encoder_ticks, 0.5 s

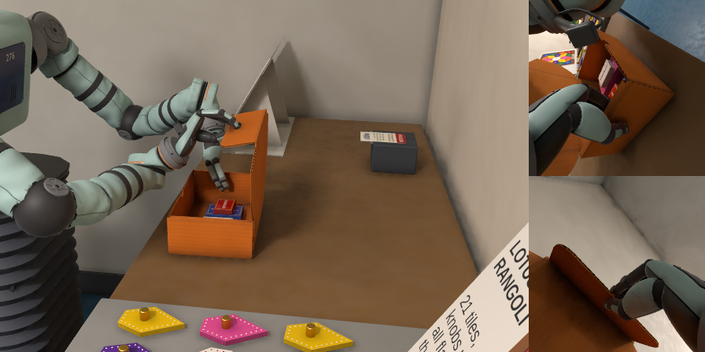R joints 64 24 -74 93 -39 -104 133, 580 8 215, 100 0 1, -1 0 100, 0, tips 13 33 104, 18 43 105, 4 43 105. L joints 39 29 -17 105 81 -93 -19, 533 122 47, 34 5 -94, -17 98 -1, 4, tips 12 -35 103, 17 -50 105, 4 -52 105. Torso joints 194. Base. Camera 772 -1045 556, -12 92 -38, 99 13 2
2774,2317,1208,3104,1601,864,3561,0,13,33,104,18,43,105,4,43,105,2488,2379,1849,3241,2966,984,1828,4,12,-35,103,17,-50,105,4,-52,105,194,0,0,2048

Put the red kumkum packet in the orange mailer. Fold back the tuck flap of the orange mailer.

2769,2313,1208,3089,1599,866,3569,0,15,52,94,16,28,98,4,36,101,2491,2380,1849,3240,2967,983,1829,0,19,-68,81,16,-24,90,4,-40,99,194,0,0,2048
